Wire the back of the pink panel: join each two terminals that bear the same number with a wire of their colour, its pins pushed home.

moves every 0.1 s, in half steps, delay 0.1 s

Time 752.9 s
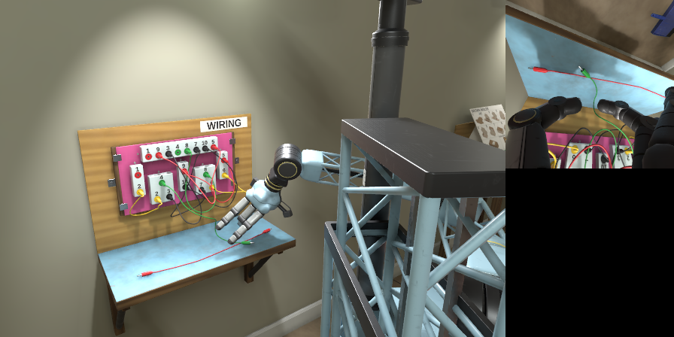C517 R497628509459584535435500424024t500475658i530625657m500523660r470623658e641591468

R509504492500540500500
R517512492501540501500e466482511
R523518492501540501500e473494510
R531524489500540503500e474500508
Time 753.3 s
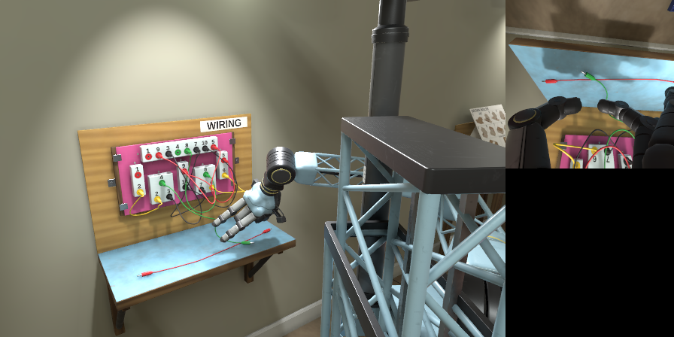C517 R499629508470584545416500446024t500475658i530625657m500523660r470623658e637586469

R538526493500540503500e479500507
R542526495503540503500e486500506
R545528497503540503500e486506506
R545526500503540503500e486504506
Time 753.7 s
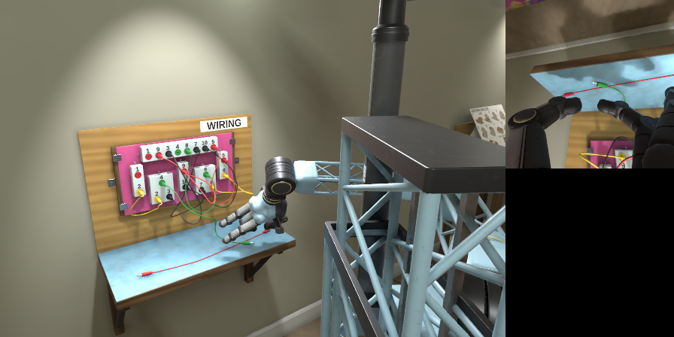C517 R507634507482583553404498472024t500475658i530625657m500523660r470623658e637587469

R545522503500540503500e482504507
R544520502500540503500e477504508
R538516502503540503500e472506511
R527516502503540503500e462480512
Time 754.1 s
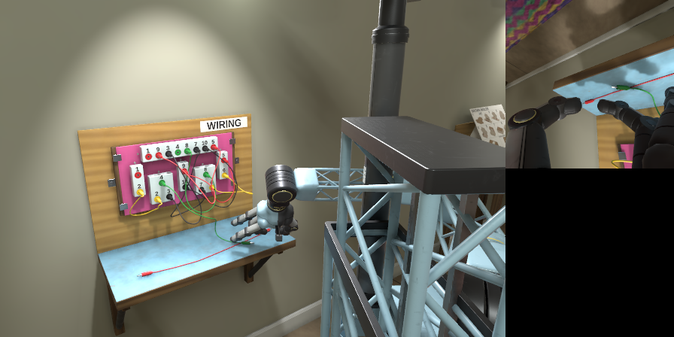C517 R516638508496582557400495500024t500475658i530625657m500523660r470623658e637589469

R517514500501540501500e450436512
R506508497501540501500e436408512
R494506491500540503500e424404511
R484506493501540504500e411408509
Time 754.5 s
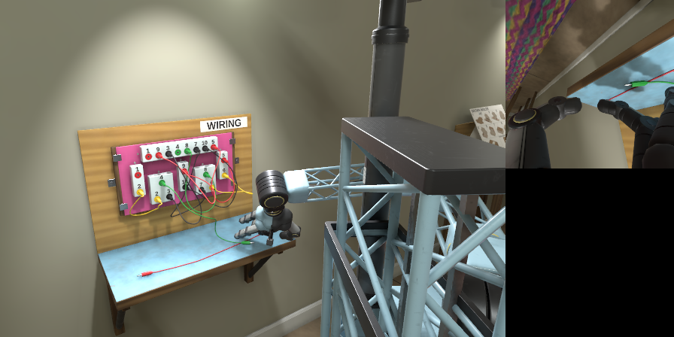C517 R519641508511581557404493528024t500475658i530625657m500523660r470623658e631580471

R477506491501540504500e404424508
R472504491501540504500e401442508
R469504488500540503500e397444504
R466502491500540503500e390436496
